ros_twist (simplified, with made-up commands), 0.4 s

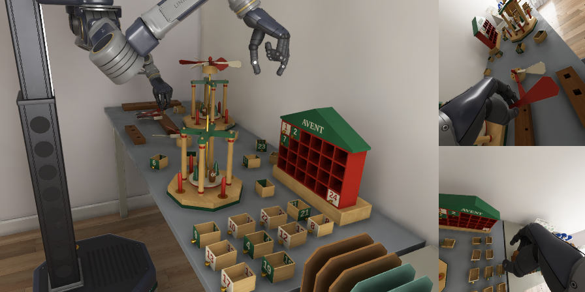R 403 -622 443, 0 0 -100, 86 -50 0, 22, tips 15 21 124, 15 73 126, 7 43 74, -10 40 66, -21 39 59. L 390 225 132, 8 1 -100, -32 95 -2, 7, tips 15 -35 124, 24 -57 125, 6 -58 125, -10 -42 56, -22 -42 51. Base. Camera -63 -1313 568, 41 83 -37, 90 -43 4

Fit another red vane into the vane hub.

right_twist: {linear: {x: 0.000, y: 0.000, z: 0.000}, angular: {x: 0.00, y: 0.00, z: 0.00}}
right_gripper: {position: 0.022}
right_thumb: {thumb_x: 0.000, thumb_y: 0.000, thumb_z: 0.000}
right_index: {index_x: 0.000, index_y: 0.000, index_z: 0.000}
right_middle: {middle_x: 0.000, middle_y: 0.000, middle_z: 0.000}
right_ring: {ring_x: 0.000, ring_y: 0.000, ring_z: 0.000}
right_little: {little_x: 0.000, little_y: 0.000, little_z: 0.000}
left_twist: {linear: {x: -0.082, y: -0.196, z: 0.014}, angular: {x: -0.06, y: 0.05, z: 0.30}}
left_gripper: {position: 0.000}
left_thumb: {thumb_x: 0.000, thumb_y: 0.000, thumb_z: 0.000}
left_index: {index_x: 0.000, index_y: 0.000, index_z: 0.000}
left_middle: {middle_x: 0.000, middle_y: 0.000, middle_z: 0.000}
left_ring: {ring_x: 0.000, ring_y: 0.000, ring_z: 0.000}
left_little: {little_x: 0.000, little_y: 0.000, little_z: 0.000}
cmd_vel: {linear: {x: 0.000, y: 0.000}, angular: {z: 0.000}}
